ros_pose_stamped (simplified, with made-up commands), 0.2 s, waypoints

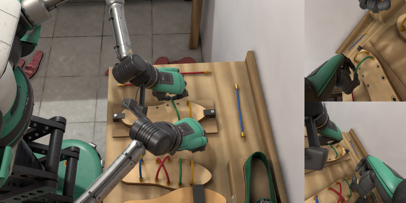R 562 -130 994, 0 -1 -100, 80 60 0, 7, tips 17 31 107, 18 64 108, 6 44 74, -10 40 67, -21 39 60. L 539 51 929, 0 22 -98, -99 -10 -3, 0, tips 18 -37 107, 19 -53 109, 6 -44 68, -10 -41 60, -21 -40 55. Base. Camera 511 -521 1813, -3 54 -84, 100 0 -3
right_pose: {position: {x: 0.5616, y: -0.1297, z: 0.9936}, orientation: {x: 0.447, y: 0.895, z: -0.002, w: 0.002}}
right_gripper: {position: 0.0074}
right_thumb: {thumb_x: 0.0172, thumb_y: 0.0312, thumb_z: 0.1065}
right_index: {index_x: 0.0176, index_y: 0.0635, index_z: 0.1081}
right_middle: {middle_x: 0.0058, middle_y: 0.0436, middle_z: 0.0739}
right_ring: {ring_x: -0.0097, ring_y: 0.0398, ring_z: 0.0665}
right_little: {little_x: -0.0213, little_y: 0.0389, little_z: 0.0597}
left_pose: {position: {x: 0.5393, y: 0.0508, z: 0.9289}, orientation: {x: -0.738, y: 0.667, z: 0.071, w: 0.082}}
left_gripper: {position: 0.0000}
left_thumb: {thumb_x: 0.0176, thumb_y: -0.0367, thumb_z: 0.1072}
left_index: {index_x: 0.0188, index_y: -0.0526, index_z: 0.1090}
left_middle: {middle_x: 0.0065, middle_y: -0.0441, middle_z: 0.0677}
left_ring: {ring_x: -0.0097, ring_y: -0.0408, ring_z: 0.0605}
left_little: {little_x: -0.0212, little_y: -0.0401, little_z: 0.0549}
base: {forward: 0.0000, left: 0.0000, turn_left: 0.000}

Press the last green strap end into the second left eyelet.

right_pose: {position: {x: 0.5618, y: -0.1298, z: 0.9934}, orientation: {x: 0.447, y: 0.895, z: -0.003, w: 0.002}}
right_gripper: {position: 0.0073}
right_thumb: {thumb_x: 0.0170, thumb_y: 0.0309, thumb_z: 0.1065}
right_index: {index_x: 0.0175, index_y: 0.0629, index_z: 0.1080}
right_middle: {middle_x: 0.0058, middle_y: 0.0437, middle_z: 0.0742}
right_ring: {ring_x: -0.0097, ring_y: 0.0398, ring_z: 0.0666}
right_little: {little_x: -0.0211, little_y: 0.0389, little_z: 0.0598}
left_pose: {position: {x: 0.5503, y: 0.0456, z: 0.9318}, orientation: {x: -0.651, y: 0.758, z: 0.030, w: 0.019}}
left_thumb: {thumb_x: 0.0176, thumb_y: -0.0424, thumb_z: 0.1046}
left_index: {index_x: 0.0198, index_y: -0.0463, index_z: 0.1054}
left_middle: {middle_x: 0.0064, middle_y: -0.0441, middle_z: 0.0676}
left_ring: {ring_x: -0.0099, ring_y: -0.0399, ring_z: 0.0606}
left_little: {little_x: -0.0208, little_y: -0.0401, little_z: 0.0548}
base: {forward: 0.0000, left: 0.0003, turn_left: 0.000}
